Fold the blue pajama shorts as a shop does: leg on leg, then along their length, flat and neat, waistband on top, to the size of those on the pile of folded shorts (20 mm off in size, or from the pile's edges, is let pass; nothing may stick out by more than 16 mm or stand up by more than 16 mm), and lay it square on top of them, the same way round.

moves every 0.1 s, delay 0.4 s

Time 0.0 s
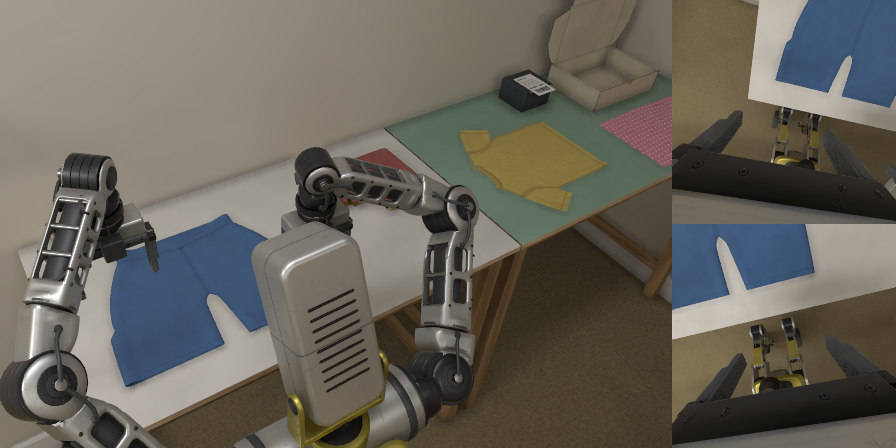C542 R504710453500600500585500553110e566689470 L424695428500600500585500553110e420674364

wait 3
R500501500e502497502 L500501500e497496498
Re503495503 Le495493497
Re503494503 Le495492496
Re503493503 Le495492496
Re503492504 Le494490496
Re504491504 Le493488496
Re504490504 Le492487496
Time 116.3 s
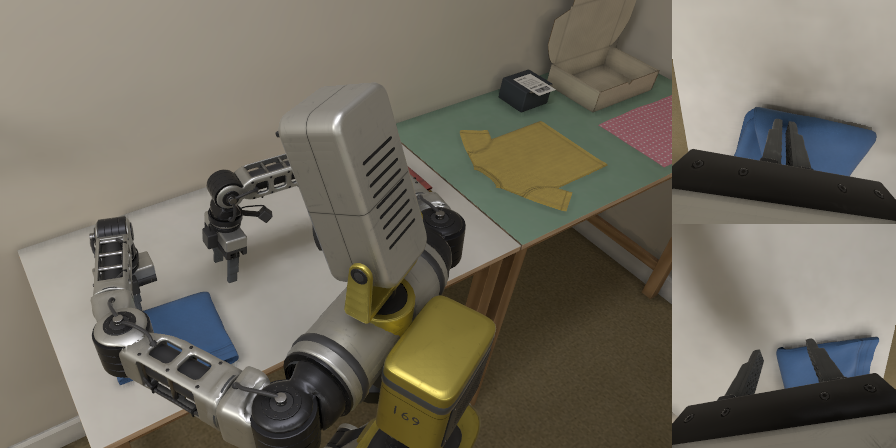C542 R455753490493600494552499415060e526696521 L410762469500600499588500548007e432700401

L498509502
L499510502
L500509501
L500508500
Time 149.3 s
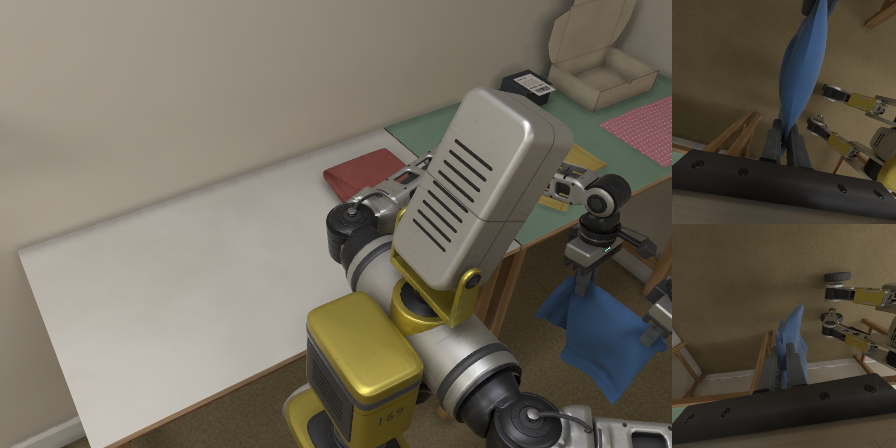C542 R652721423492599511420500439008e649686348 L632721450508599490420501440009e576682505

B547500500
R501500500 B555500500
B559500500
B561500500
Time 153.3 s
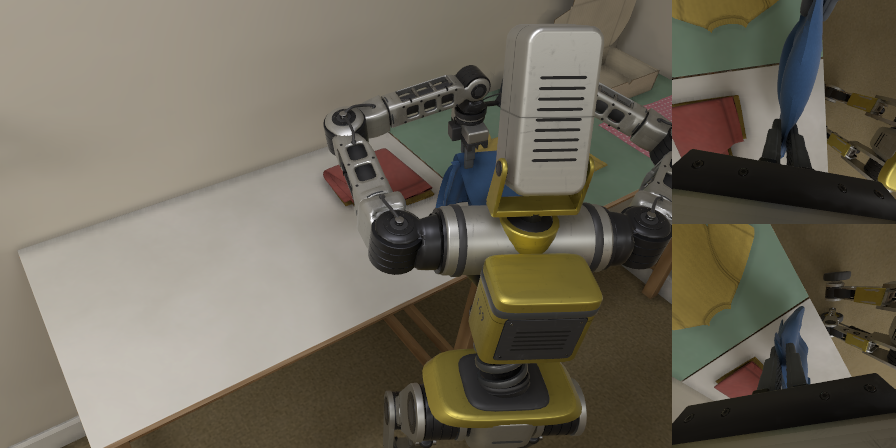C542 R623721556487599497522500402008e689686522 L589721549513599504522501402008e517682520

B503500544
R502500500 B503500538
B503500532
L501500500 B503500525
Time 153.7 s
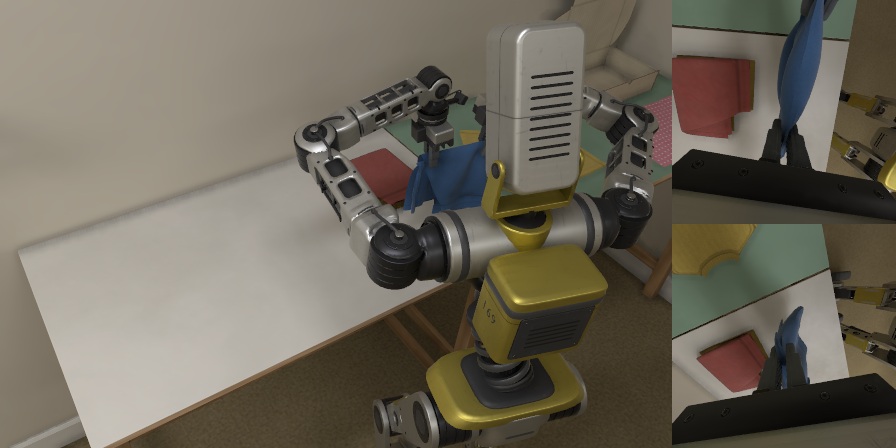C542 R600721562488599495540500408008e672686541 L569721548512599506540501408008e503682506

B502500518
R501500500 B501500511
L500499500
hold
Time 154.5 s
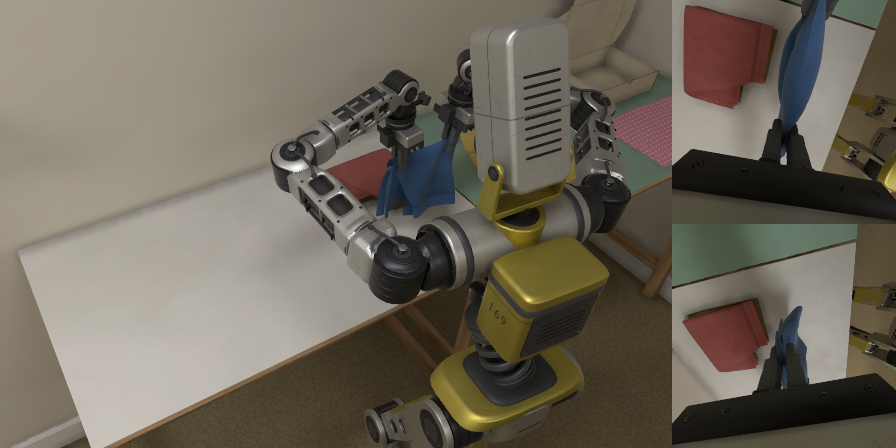C542 R581721563489599493554500416008e656686554 L552721544511599508554501416008e494682493

B507500500
B508500500
B508500500
B509500500
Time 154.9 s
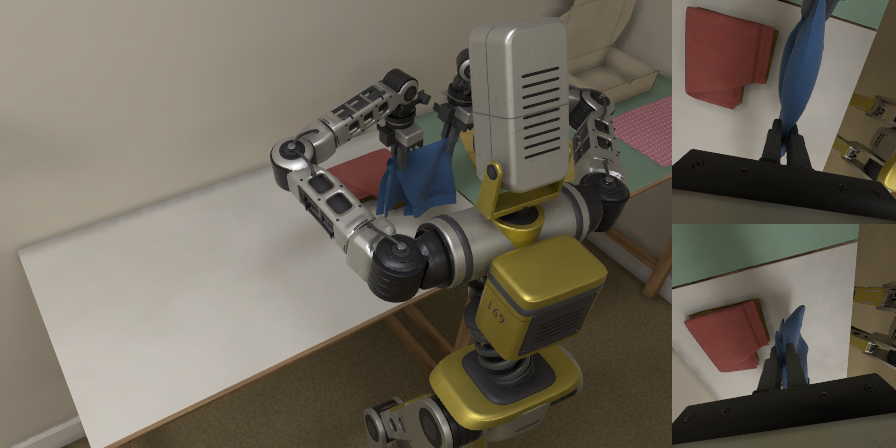C542 R581721564489599493554500416008e655686555 L552721545511599508554501416008e493682494

B510500500
B510500500
B510500500
B510500500
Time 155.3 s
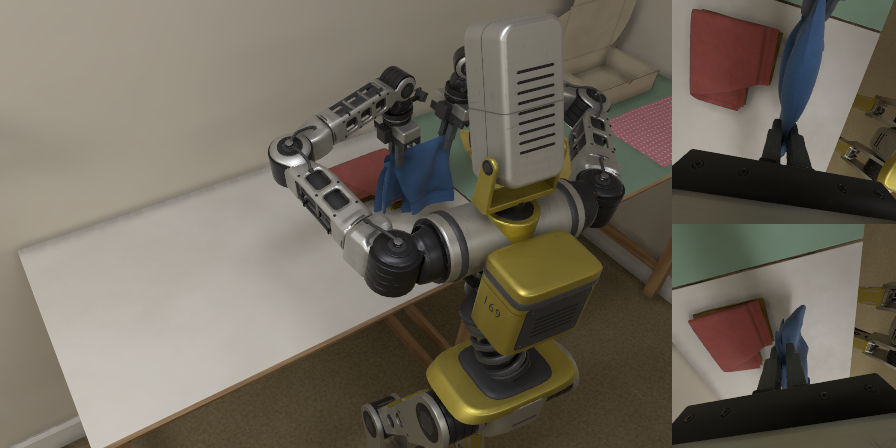C542 R580721567489599493554500416008e654686558 L551721548511599508554501416008e492682497

B510500500
B510500500
B510500500
B509500500
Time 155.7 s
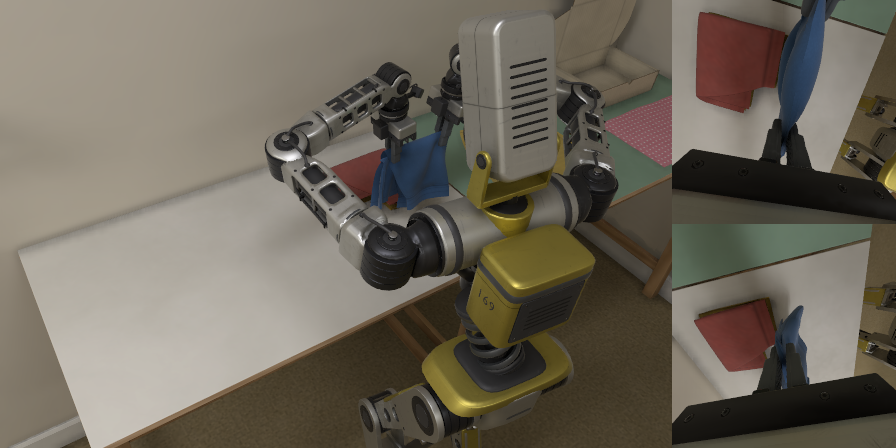C542 R578721570489599493554500416008e652686562 L549721552511599508554501416008e490682501

B509500500
B508500500
B507500500
B506500500
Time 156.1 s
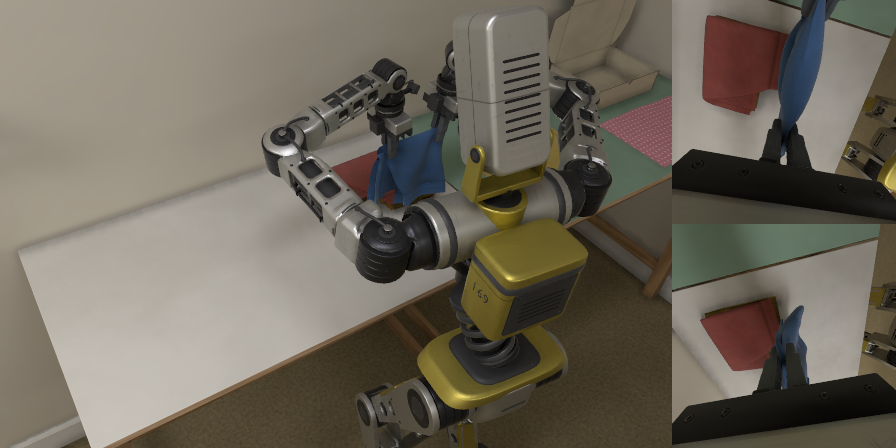C542 R576721575489599493554500416008e650686566 L547721556511599508554501416008e488682505

B505500500
B503500500
B502500500
hold
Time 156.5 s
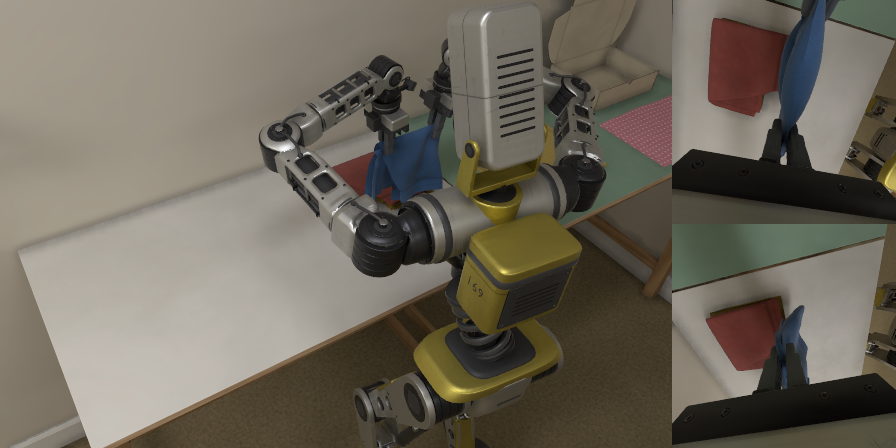C542 R575721578489599493554500416008e649686569 L545721560511599508554501416008e487682508

hold
hold
hold
R500500500 L500500500
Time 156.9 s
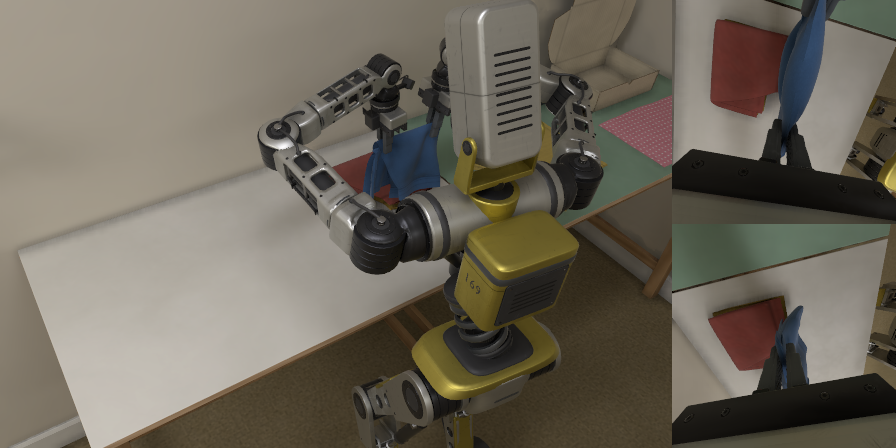C542 R574721579489599493554500416008e648686570 L545721561511599508554501416008e486682510

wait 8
R500500500 L500500500
hold
hold
hold
hold
R499502502500500500508 L499502502500500500508
R498505505500500500506 L498505504500500500506
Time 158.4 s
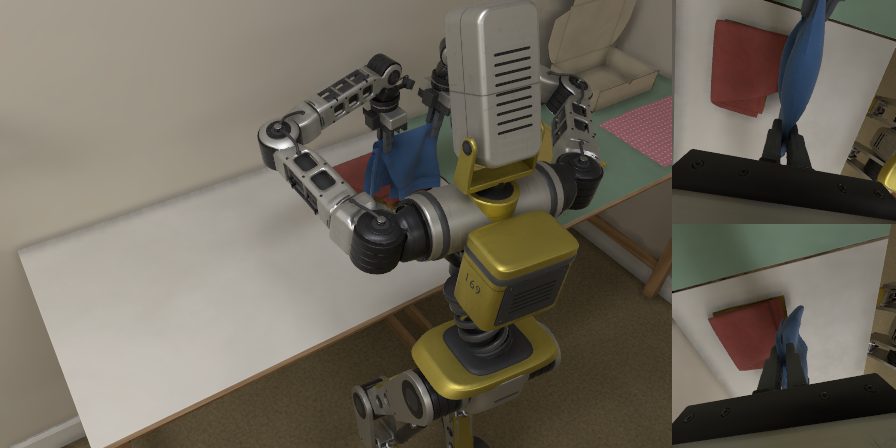C542 R574721580489599493554500416008e648686570 L545721561511599508554501416008e486682510

R498506506500499500500 L498507505500499500500
R498507506500499500504 L498508506500499500504
R497507507 L497508506
R497508507500499500490 L497508506500499500490
R497509507 L496509506
R497510507 L496511507499499500500
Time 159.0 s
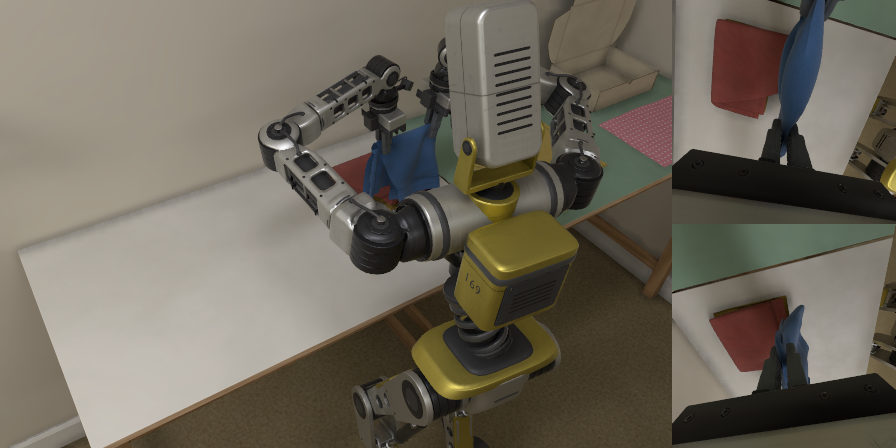C542 R573723581489599493554500416009e647687571 L544723563511599508554501416009e486684510

R496511507 L496512507
R496512507 L496512506
R497513506 L496513505
R496514506 L496514506
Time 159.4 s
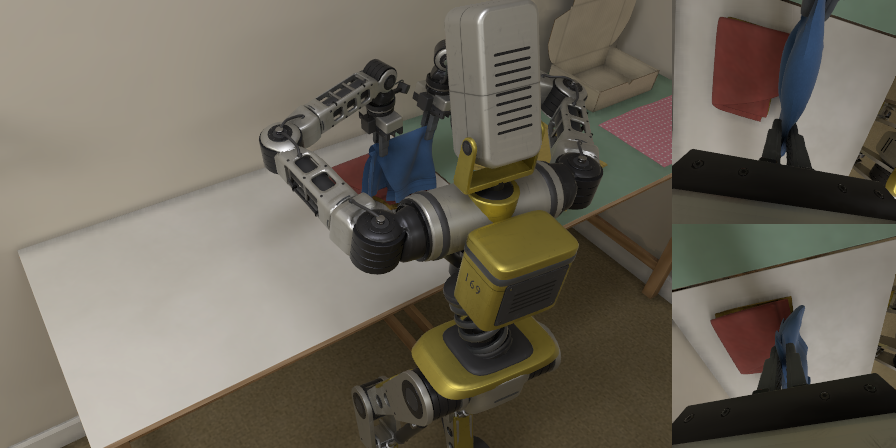C542 R572727584489599493555500416008e646689571 L543727565511599508555501416008e487686511

R496515507 L495514507
R496515507 L495514507
R495513508 L495514508
R494513510 L494513509
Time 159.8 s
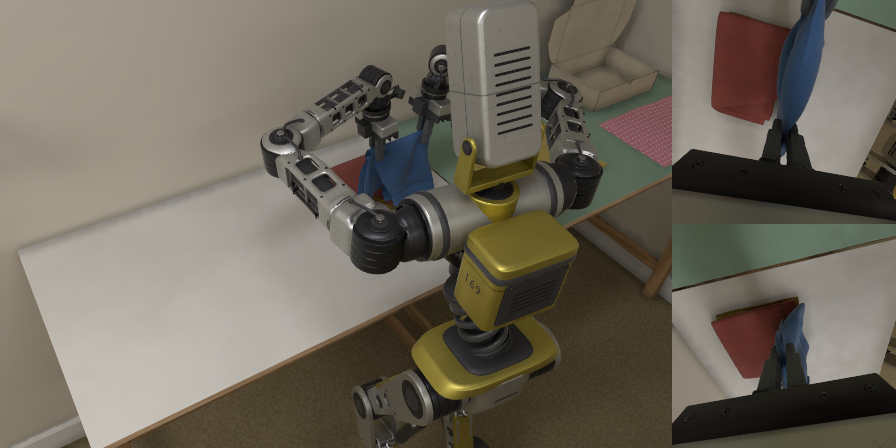C542 R570732587489599493555500416008e644691571 L541732568511599507555500416008e487689511

R494513510 L493513510
R493513510 L493513511
R493512511 L493512511
R494513511 L493512510
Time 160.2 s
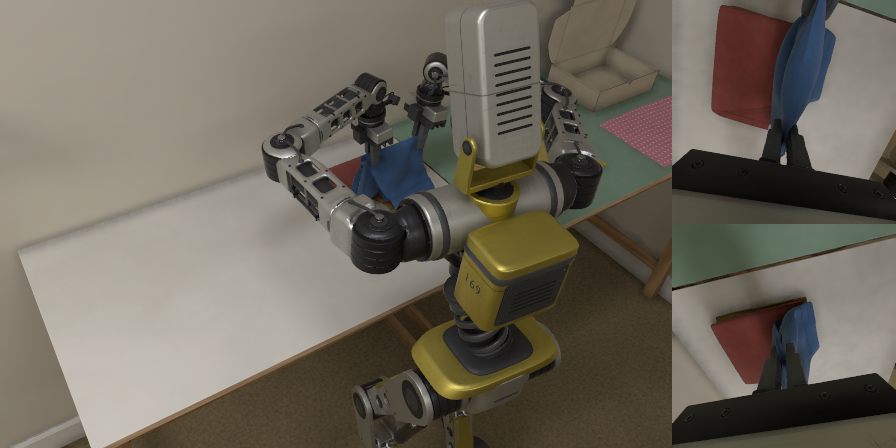C542 R568738590489599493555500416008e642694572 L539739571511599507555500416008e488692512

R494513511 L493513510
R493513510 L493513510
R494512510 L493512510
R494512510 L494512510
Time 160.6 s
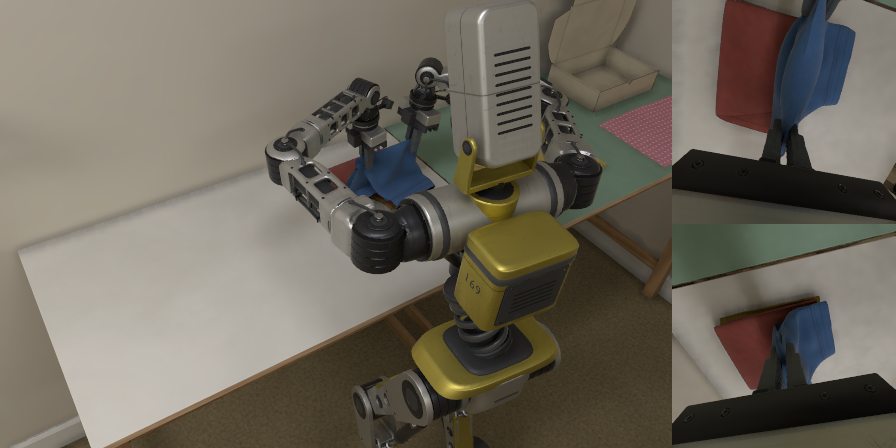C542 R565744595489599493555500416008e637696572 L536744576511599507555500416008e489695513

R494512510 L494512509
R494512510 L494512509
R495511509 L494511509
R495511508 L494511508
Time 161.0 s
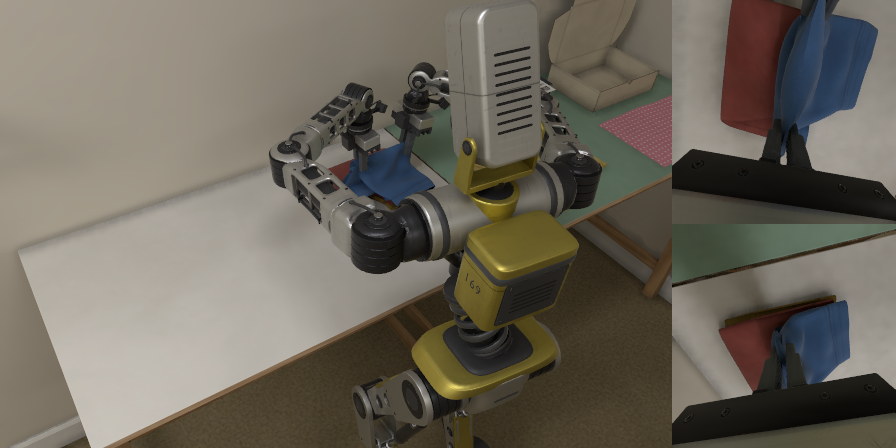C542 R562750599489599493555500416008e633698572 L533750580511599507555500416008e491697514

R495511508 L495511508e506502503
R496510508 L495510508e506500503
R496509507 L495509507
R496509507 L495509506
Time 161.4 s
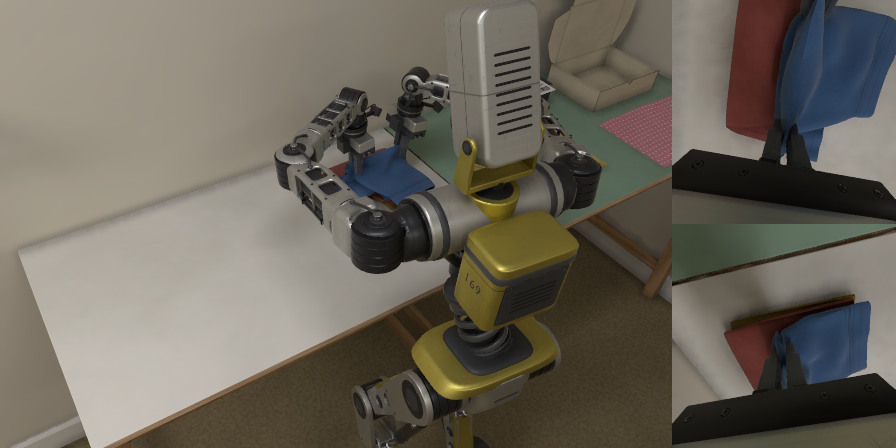C542 R559755604489599493555500416008e628700572 L530755585511599507555500416008e494700515

R496508507 L495509506
R497507507 L495508507
R497508507 L495507506
R497507507 L495507505
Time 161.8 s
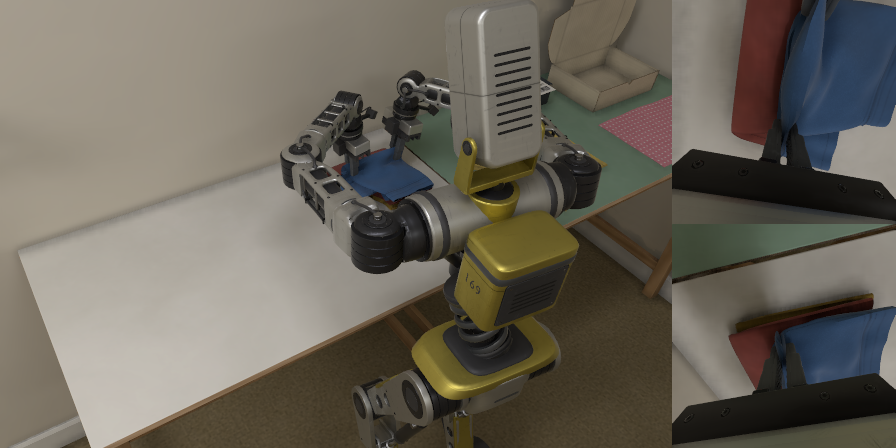C542 R557759607489599493555500416008e623702571 L528759588511599507555500416008e497701516

L496506504
hold
hold
hold
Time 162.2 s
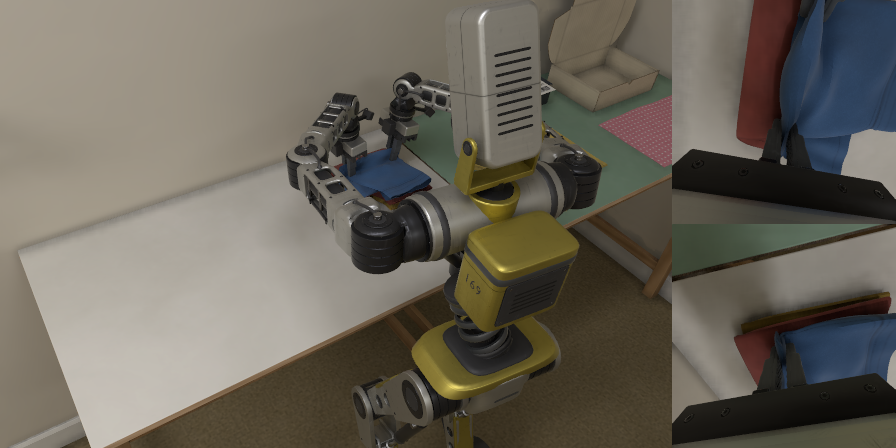C542 R555762609489599493555500416008e618703570 L527762590512599507555500416008e499702518

hold
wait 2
L498504500
R500501502 L498503501500499502500
R500501503501499500500
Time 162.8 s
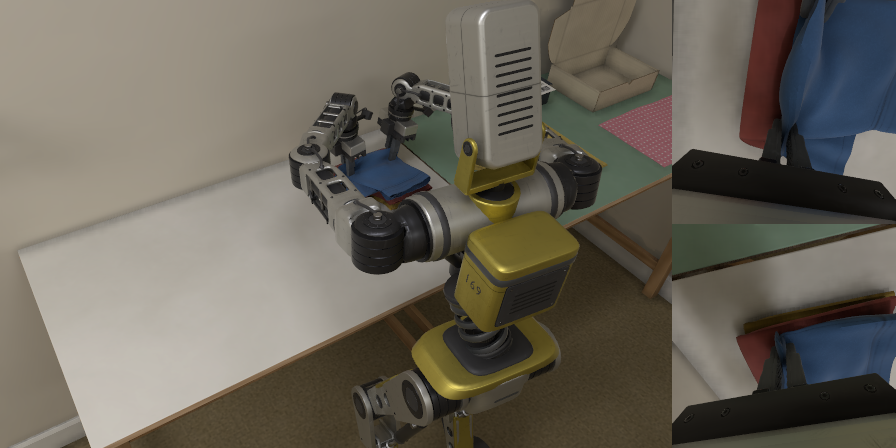C542 R554762610489599493555500417008e617703570 L526762591512599507555500416008e500702518

R500502503 L498503501
R499502503502500500500 L498503502501500502500
R499502504 L497503503
R499502504502500501500 L497502503501499501500
R498502504502500501508 L497502503501499501507
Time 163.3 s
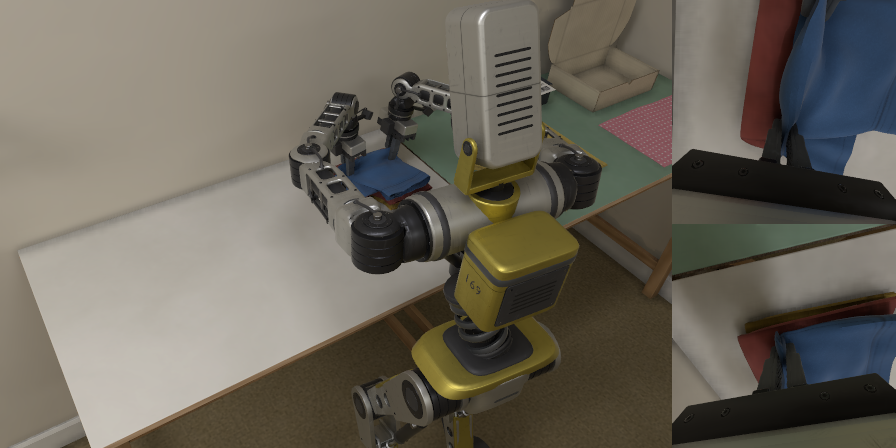C542 R554762610489599493556500417008e617703570 L526762592510599507555500417008e500702518

hold
R499502502501500500514 L498503502501500501515
R499501503 L498503502
R499501501501500501496 L499501501501500501496
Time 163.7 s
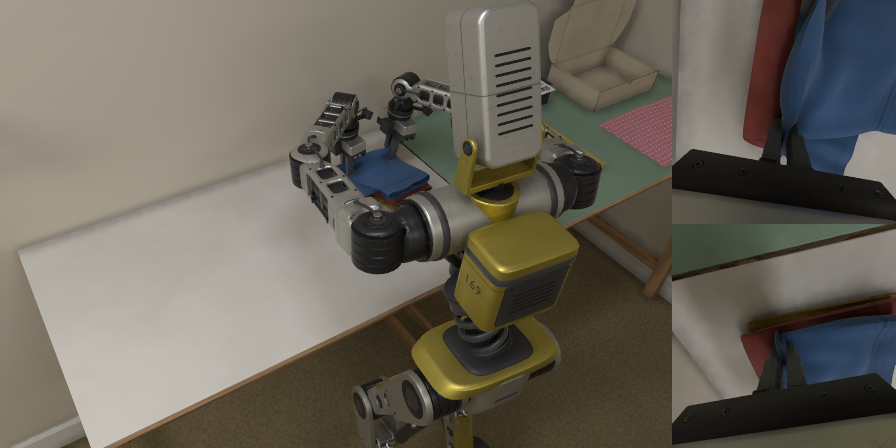C542 R554762611488599495556502417008e617703570 L525762592509599509555502417008e501702518

R499501501 L499500502502500501500
R499501503502501501507 L498501503502500501504
R497500504502501501500 L498501503502500502500
R497500504502500502515 L498500504502500502511
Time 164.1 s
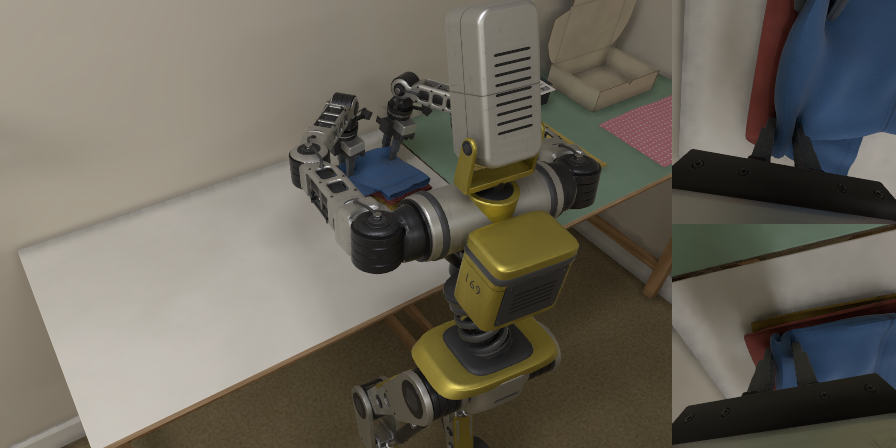C542 R553762612488599496556503417023e616703570 L525762593508599510555504417024e501702518

R497500504502500502500 L497500505502500501500
R497500505502500501508 L497500505502500501508
R496499506502500501500 L496499506502500502500
R496499505502500501508 L497499505502500502508
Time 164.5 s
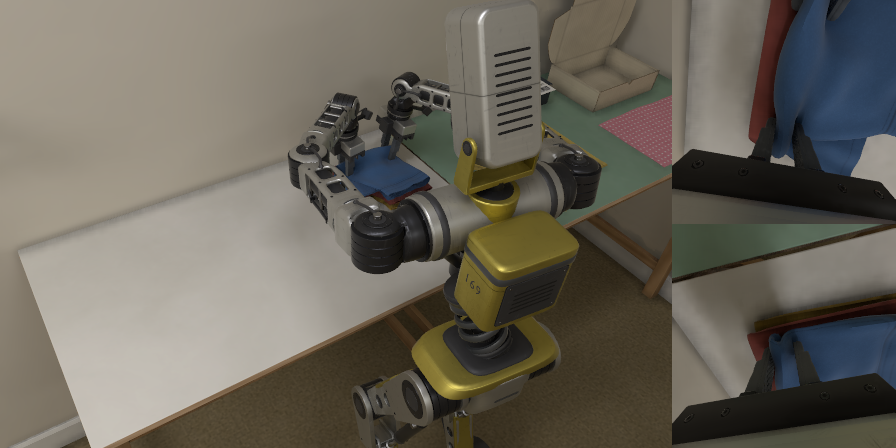C542 R553762613486599498555506417035e617703570 L524762594506599513555507417034e500702518

R496499505503500502500 L497499505502500501500
R497500504503500502507 L497500505502500501507
R497500504502500501500 L498499505502500501500
R497500504502500501508 L498499504502500502508
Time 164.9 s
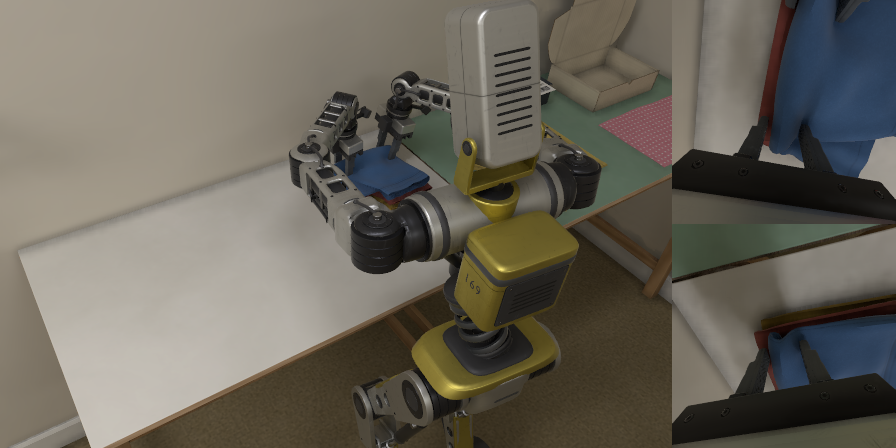C542 R552762615485599500555509417043e616703570 L523762596505599515555510417043e501701518

L498500504503500502500
R499500502502500501500 L499501502
hold
hold
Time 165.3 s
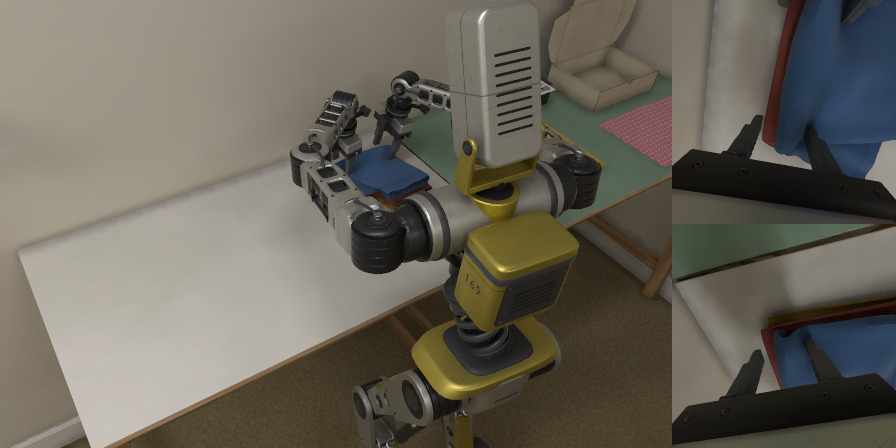C542 R550761617482598504555513417058e616703570 L522761598503598517555513417058e501701519

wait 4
R500498501500500500504 L500498501501500500505
R500495500499500500503 L500495501500500500503
R500494499 L500493500
R500495499499500500505 L501494499499500499505
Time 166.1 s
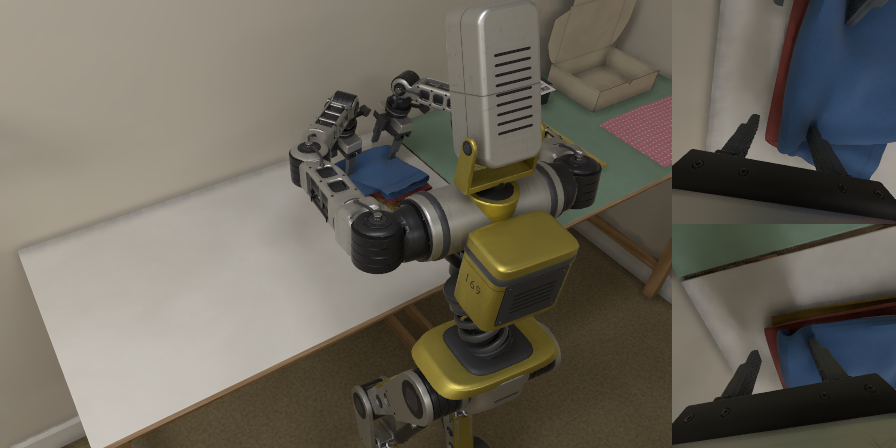C542 R550761618481598506555516418066e617702570 L521761598502598520555516418066e500701518

R501497499498500499500 L501496498498500498500
R501499497496500498510 L502499498497500497507
R502499495496500498500 L504500496496501497500
R504499494496500498505 L504500494496500497505
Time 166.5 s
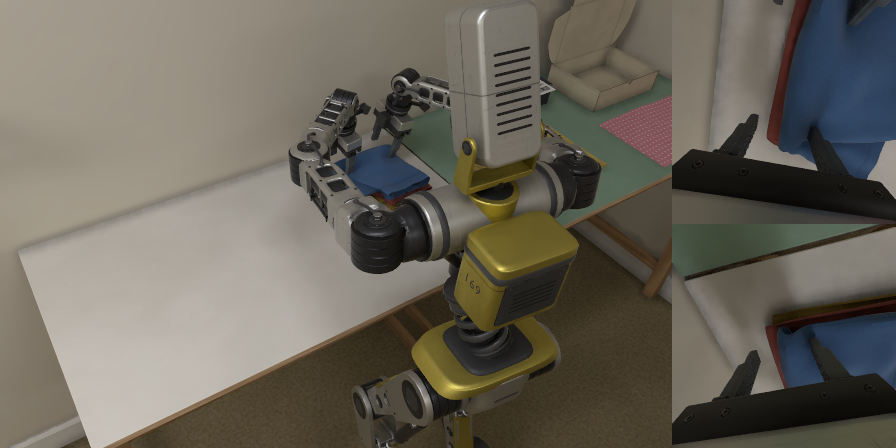C542 R550759618481598505555515418069e617702570 L521759598502598519555515418069e500700518

R504500495495500497500 L504500494496500497500
R503501495495500497500 L502501495495500497500
R502502496496500497500 L502502496495500497500
R502504498496500497500 L502504497496500498500
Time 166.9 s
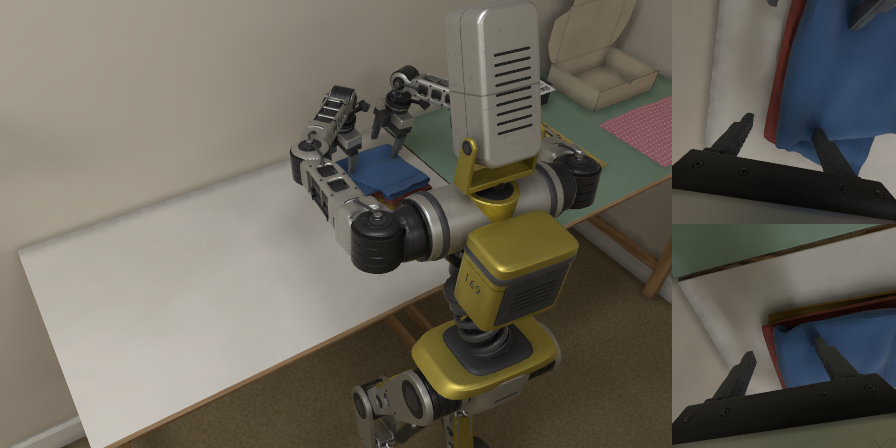C542 R550758616484599501555510417081e615701570 L522758597505599515555510417081e501700519

R501506499496500497500 L501506498497500498500
R500508499497500498500 L501508498497500498500
R501509498497500498500 L501508499497500498500
R501508499497500498500 L501507500497500498500
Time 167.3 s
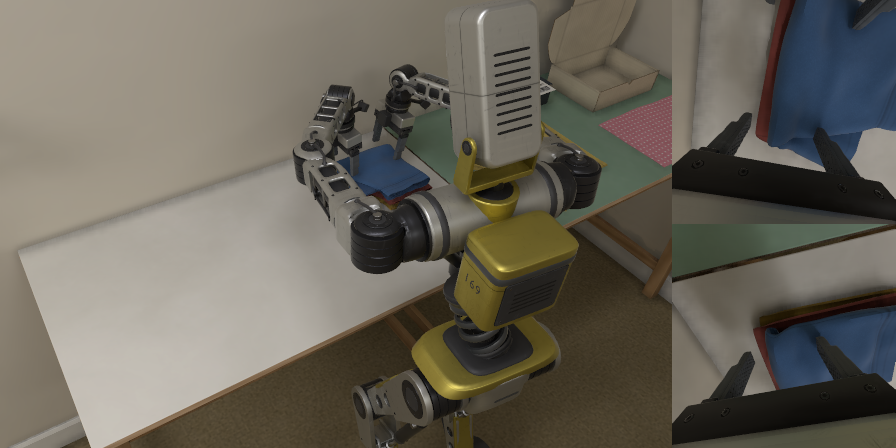C542 R552758614487599495555503417086e612701569 L523758595510599509555502417086e503700520

L500505500498500499500
R500501499
hold
hold
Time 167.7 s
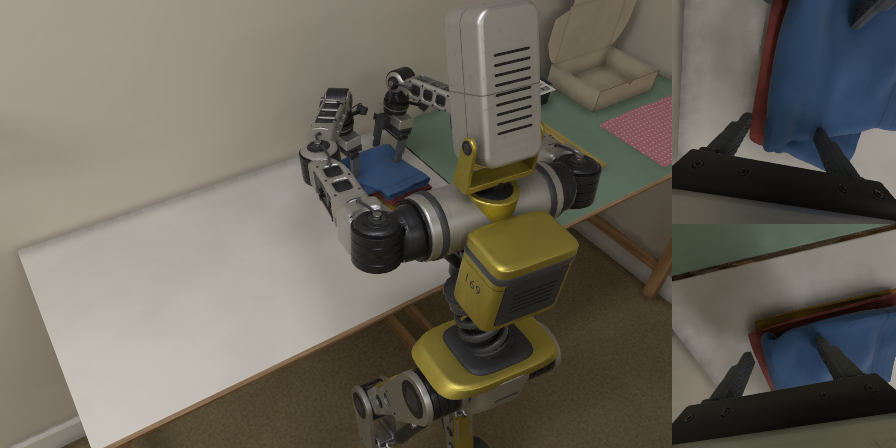C542 R552762614492599489555495417086e606701567 L524761594513599504555496417086e507702521

R500501501
R500502500 L500502500
R500503499 L501503500
R500504500 L501504500
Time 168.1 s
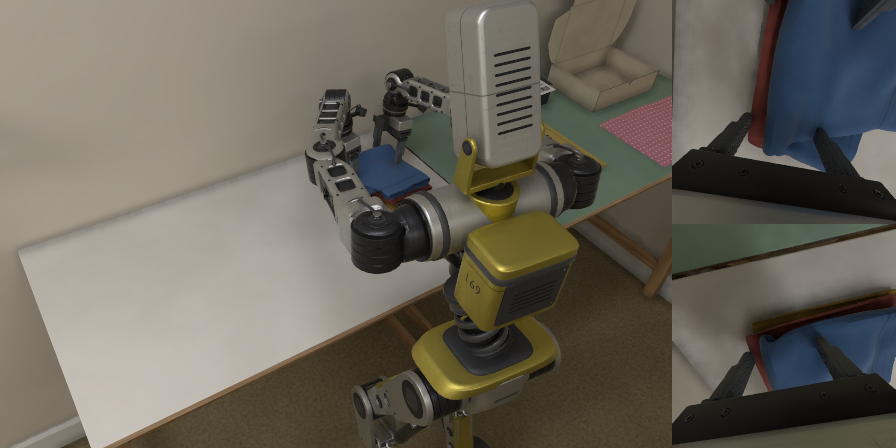C542 R553763613493599487555493417086e603701566 L524763594514599502555494417086e509702522

R500505500 L500505500
R499506499 L501506500
L501506501
hold
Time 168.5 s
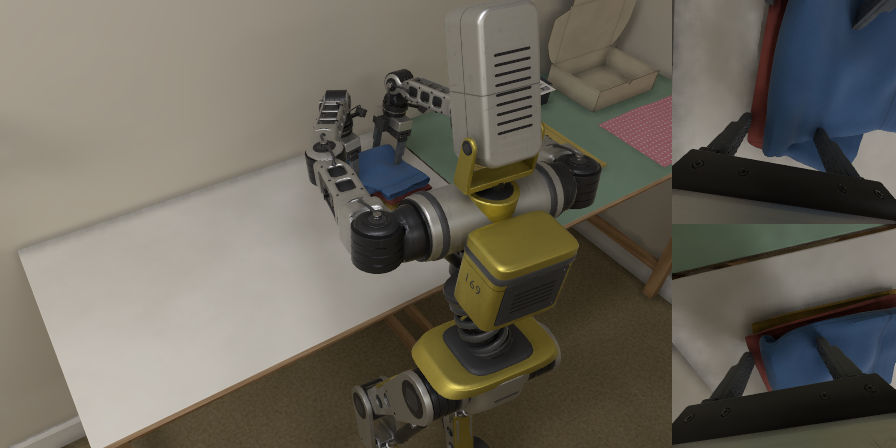C542 R553763613493599487555493417086e603702566 L524763594514599502555494417086e509702522

hold
hold
hold
R500505500500500500495 L500505500500500500495
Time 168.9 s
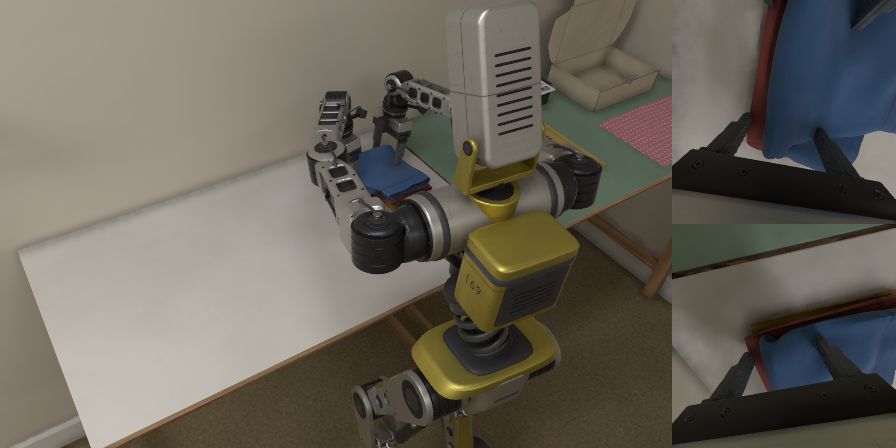C542 R553764613493599487555493417086e603702565 L524764594515599502555494417086e510703522

R500505499 L501505499
R501505498500500500495 L502505499500500500494
R501504498499500500500 L502505498
R501504498499500500494 L502506498500500500495
R501505498 L502506498
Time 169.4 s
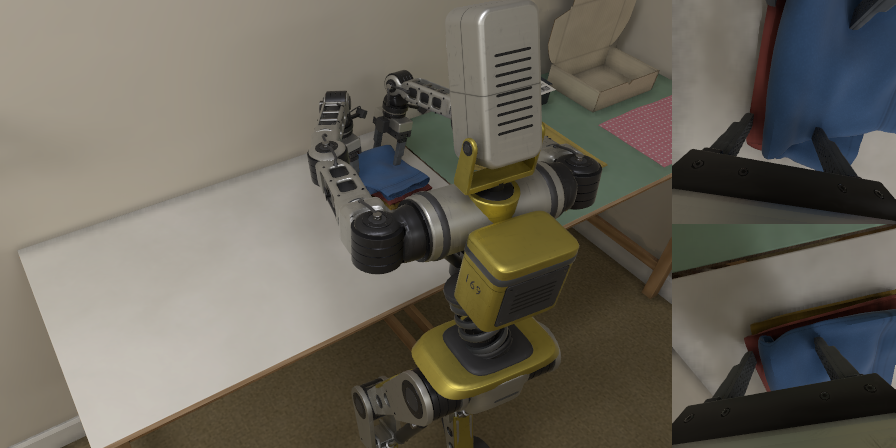C542 R553764613493599487555493417081e603702565 L524764594515599502555493417081e510703522

R501505498500500500495 L501505498499499500494
R502505497499500499500 L502505498
R501505498499500499495 L501505498499500500495
R502505497 L502505497
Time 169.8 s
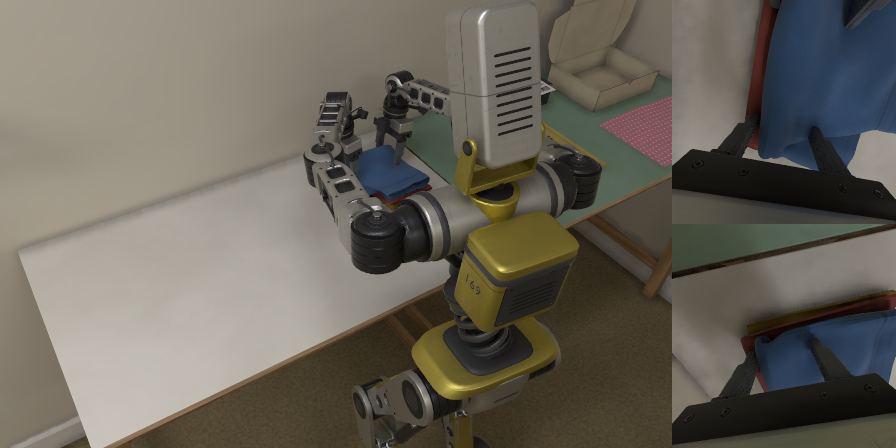C542 R553764612493599486555492417070e605702566 L525764593515599501555493417072e508703521

R502505497499500500494 L502505498499500499495
R502504497 L502505497
R501505498498500499495 L501505498499500500494
R501505497 L502505497498500500500
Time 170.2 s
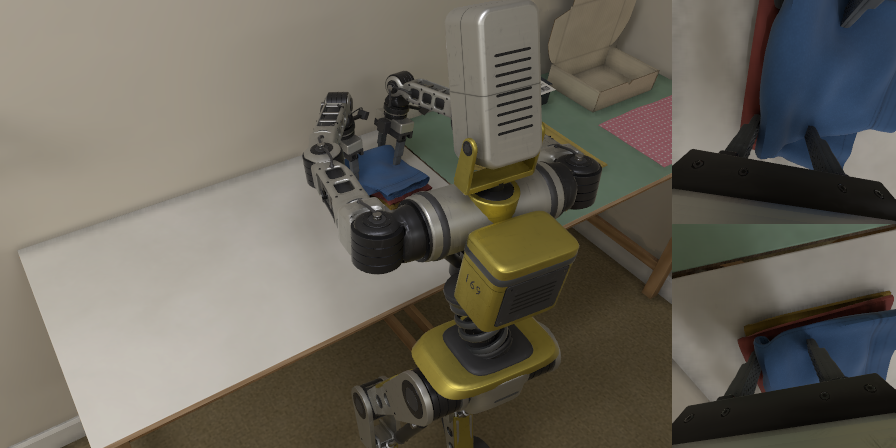C542 R554764611494599486555491417061e606702567 L525764592515599500555492417061e508703521

R501505497 L501505498
hold
hold
hold
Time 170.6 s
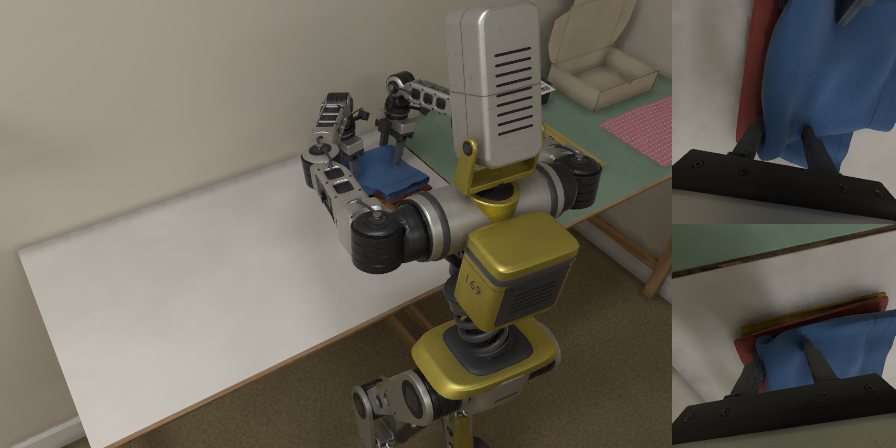C542 R555764610495599484555490417051e607703567 L526764591516599499555490417051e507703521

hold
R501504498499500499495 L501505498499500499495
R502504497498500499500 L502505497
R502504497498500499494 L502505497498499499494
R501504497498500499500 L502505497
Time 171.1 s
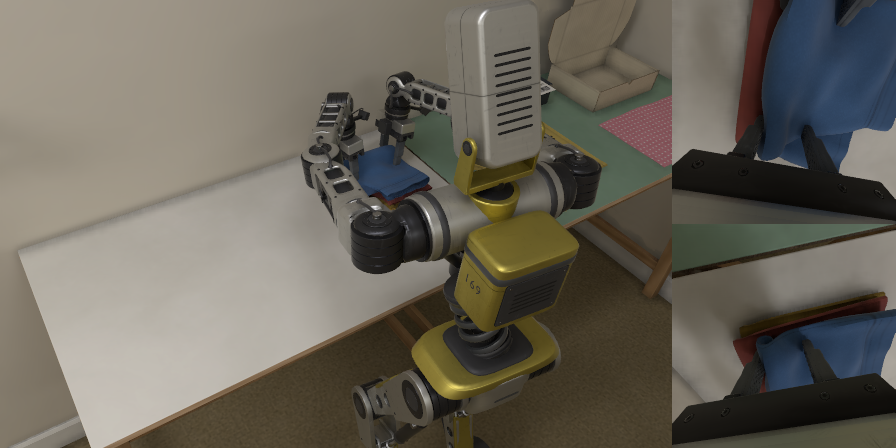C542 R555764610495599484555490417051e608703567 L526764591516599499555490417051e507703521

R501504497499500499494 L502504497499500500495
R502504496 L502505496
R502504497499500500495 L502505497499500500495
R502504497 L502505497
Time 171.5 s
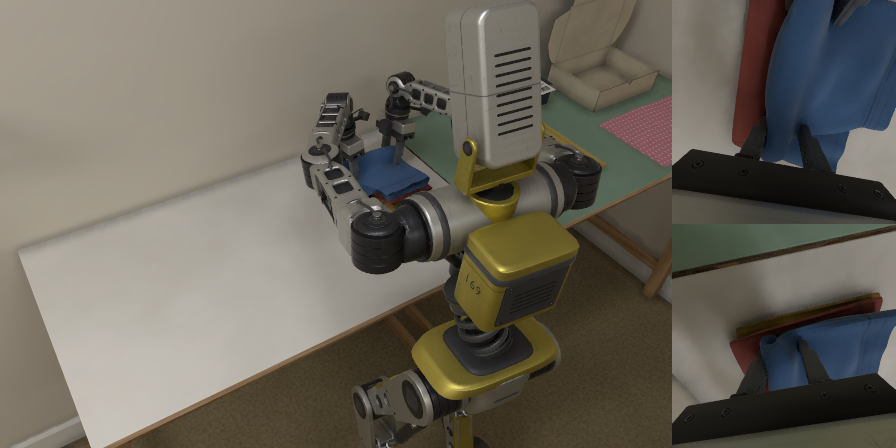C542 R555764609496598482555488417041e607703567 L527764590518598498555488417041e507704521

R501504498500500500495 L502505497499500500495
R502504497 L502505497
R502505497500500500494 L502505497500500500494
R502505497
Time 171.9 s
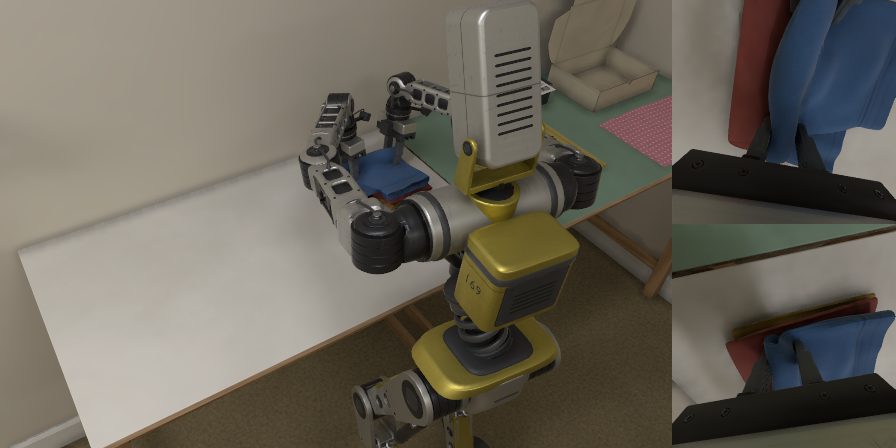C542 R556763608496598481555486418031e609703568 L527764589518598497555487417031e506704520

R502505497499500500494 L501505497500500500494
R502505497 L502505496
R502505497500500499492 L501506497499499500493
R503505497 L501505497
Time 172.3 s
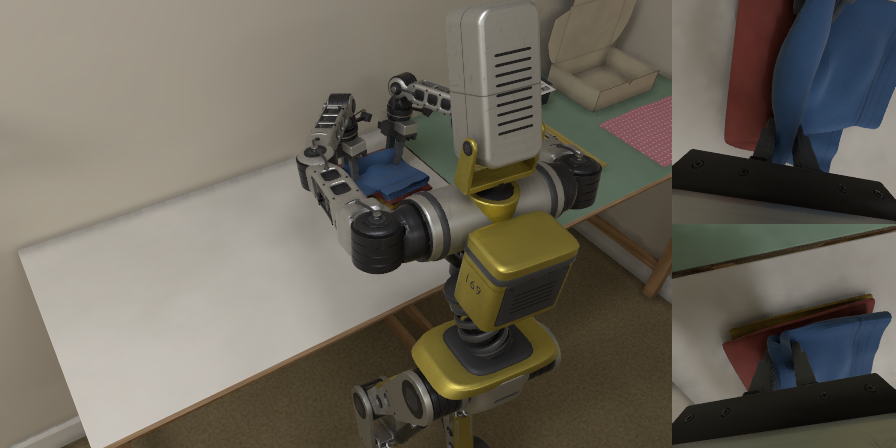C542 R557763607496598482555487418022e611703568 L528763588518598497555487417021e505704520

R503504497499500499493 L501505497499500500493
L501506497
R502505498499501499495 L501506497499500500493
R502505499500500500495 L501505497499500501493
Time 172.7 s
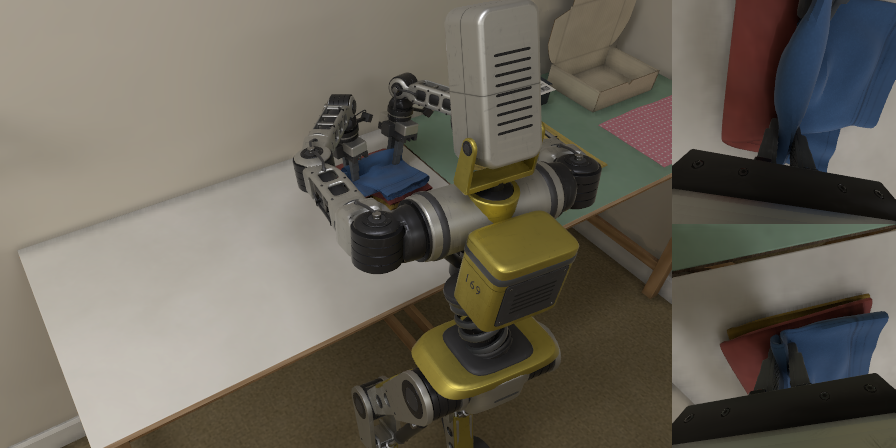C542 R557763606496598482555487418013e613703569 L529763587518598497555487417015e503704519

R502504499500500500495 L501505498499500501494
R502505499499500499500
L500505498
hold
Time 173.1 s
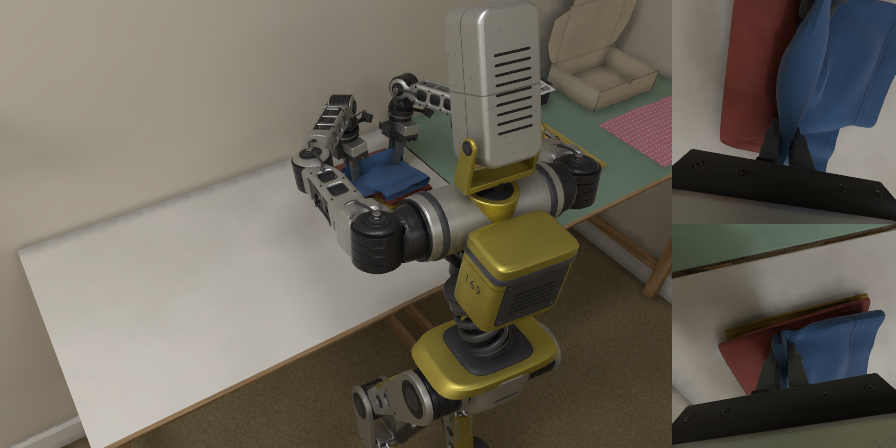C542 R557763606496598482555487417010e614703569 L529763587519598497555487417013e502705519

hold
hold
hold
R502504499500500499504 L500503499
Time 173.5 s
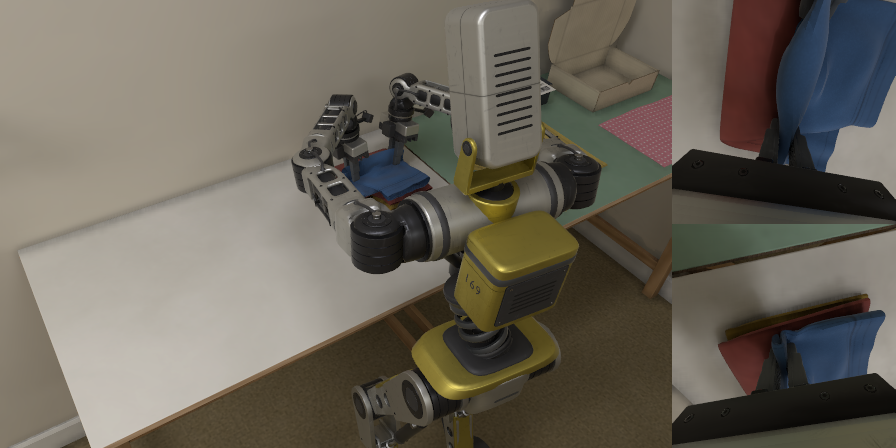C542 R557763606496598482555487417010e614703569 L529763587518598497555487417013e502704519

R501503499500500499490 L500502499
R501502500 L500502500
R500502501501500500500 L499501500500500501500
R499502502 L498501501501500501500
R499502503 L498502503501500501500
R498502504501500500500 L497502504
R498502505 L497502504501500501500
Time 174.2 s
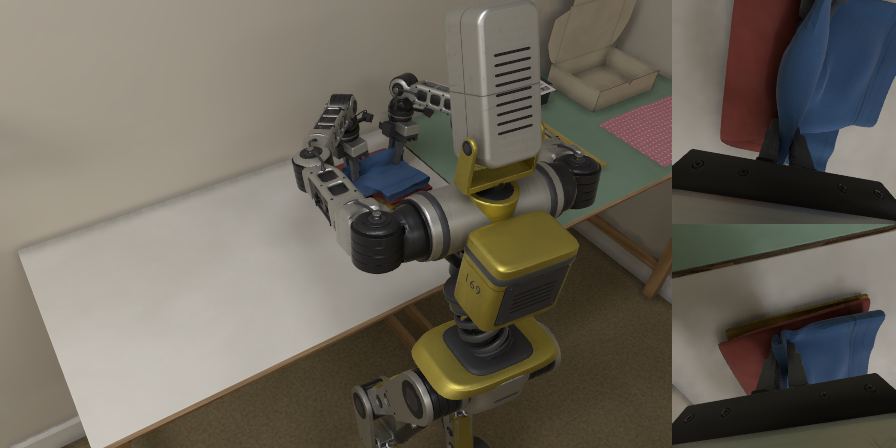C542 R557763606496598482555487417010e614703569 L529763587518598497555487417013e503704519

R497502506 L496502505
R497502506502501501500 L495502505501500501500
R497502506 L495502506
R497502506 L496502506501500501500
